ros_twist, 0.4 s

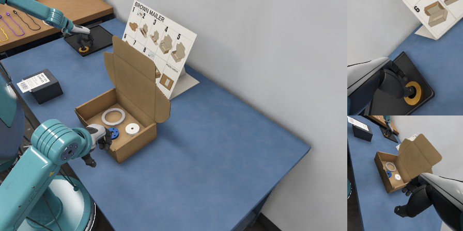R 359 -298 998, 1 0 -100, 64 77 0, 43, tips 15 18 125, 21 76 125, 4 76 125. L 436 547 823, 3 1 -100, -94 -33 -3, 11, tips 15 -28 125, 16 -65 126, 6 -43 74. Base. Camera 390 -754 1597, 26 63 -73, 92 -38 0

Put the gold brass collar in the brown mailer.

right_twist: {linear: {x: 0.000, y: 0.000, z: 0.000}, angular: {x: 0.00, y: 0.00, z: 0.00}}
right_gripper: {position: 0.043}
right_thumb: {thumb_x: 0.000, thumb_y: 0.000, thumb_z: 0.000}
right_index: {index_x: 0.000, index_y: 0.000, index_z: 0.000}
right_middle: {middle_x: 0.000, middle_y: 0.000, middle_z: 0.000}
left_twist: {linear: {x: 0.000, y: -0.001, z: -0.005}, angular: {x: 0.00, y: 0.01, z: 0.00}}
left_gripper: {position: 0.004}
left_thumb: {thumb_x: 0.000, thumb_y: -0.018, thumb_z: 0.000}
left_index: {index_x: 0.000, index_y: 0.015, index_z: 0.000}
left_middle: {middle_x: 0.000, middle_y: 0.000, middle_z: 0.000}
cmd_vel: {linear: {x: 0.000, y: 0.000}, angular: {z: 0.000}}
